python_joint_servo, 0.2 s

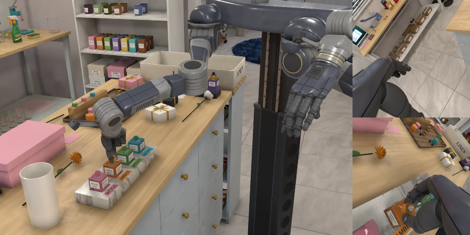R joints -35 79 88 36 -115 -102 119, 555 -157 104, -3 -1 -100, -53 -85 2, 16, tips 15 30 124, 24 61 126, 6 62 125, -10 43 56, -22 42 51. L joints 92 79 -42 113 87 -102 13, 355 401 349, 0 0 -100, -100 0 0, 96, tips 15 12 123, 21 -106 124, 4 -106 125, -13 -107 122, -28 -104 102. Torso joints 687. Base. Camera 1103 858 737, -58 -71 -40, -77 64 -3
right.servo_j([-0.613, 1.376, 1.544, 0.635, -2.001, -1.783, 2.076])
right.gripper.move(0.016)
right.move_thumb(0.015, 0.030, 0.124)
right.move_index(0.024, 0.061, 0.126)
right.move_middle(0.006, 0.062, 0.125)
right.move_ring(-0.010, 0.043, 0.056)
right.move_little(-0.022, 0.042, 0.051)
left.servo_j([1.611, 1.382, -0.737, 1.966, 1.523, -1.786, 0.233])
left.gripper.move(0.096)
left.move_thumb(0.015, 0.012, 0.123)
left.move_index(0.021, -0.106, 0.124)
left.move_middle(0.004, -0.106, 0.125)
left.move_ring(-0.013, -0.107, 0.122)
left.move_little(-0.028, -0.104, 0.102)
torso.move(0.687)
base.move(0.000, 0.000, 0.000)

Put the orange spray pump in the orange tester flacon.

right.servo_j([-0.626, 1.375, 1.543, 0.656, -1.998, -1.767, 2.055])
right.gripper.move(0.003)
right.move_thumb(0.014, 0.031, 0.124)
right.move_index(0.024, 0.060, 0.126)
right.move_ring(-0.011, 0.042, 0.056)
right.move_little(-0.021, 0.041, 0.051)
left.servo_j([1.609, 1.383, -0.738, 1.965, 1.522, -1.786, 0.233])
